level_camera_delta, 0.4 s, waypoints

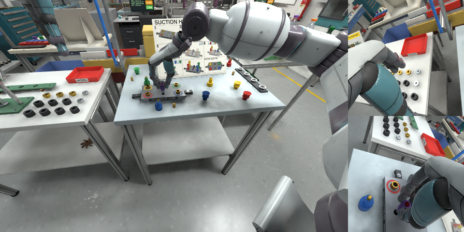R -50 293 492, 0 100 0, -95 0 33, 9, tips 21 42 153, 34 72 155, 9 72 154. L -333 111 410, 0 100 0, 62 0 -78, 119, tips 22 14 152, 30 -130 154, 6 -130 154. Base. Camera 376, 0 71 71, 100 0 0

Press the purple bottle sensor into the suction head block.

R500514500500500500491t503518494i497488496m500493497 L500500500 B500500500
